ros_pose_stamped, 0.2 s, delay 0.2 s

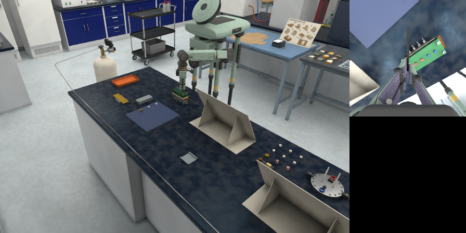R 578 203 143, 0 0 -100, -61 -80 0, 4. Base. Camera 1719 1460 1027, -54 -63 -56, -76 65 0
pose: {position: {x: 0.5782, y: 0.2035, z: 0.1426}, orientation: {x: 0.948, y: -0.320, z: 0.001, w: 0.001}}
gripper: {position: 0.0040}
base: {forward: 0.0000, left: 0.0000, turn_left: 0.000}

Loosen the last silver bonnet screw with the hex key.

pose: {position: {x: 0.5813, y: 0.2055, z: 0.2009}, orientation: {x: 0.826, y: -0.563, z: -0.015, w: -0.019}}
gripper: {position: 0.0000}
base: {forward: 0.0000, left: -0.0001, turn_left: 0.000}
